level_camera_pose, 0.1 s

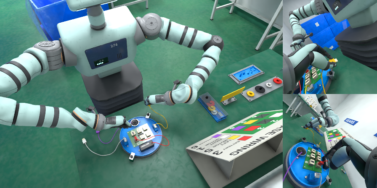R -101 659 346, 41 91 3, 91 -41 7, 0, tips 18 36 68, 15 37 103, 5 36 62. L -5 688 487, -36 89 28, 93 32 17, 4, tips 13 -29 105, 13 -53 105, 6 -38 53. Base. Camera 771, -5 78 62, 100 6 0
R475665336541591503591459507000t500500500i500500500m500500500 L499672372464589528593532517004t500500500i500500500m500500500 B500500500

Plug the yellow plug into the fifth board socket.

R475665337t501501501i500501500 L497669368463592516592538494000t501487495i502511496
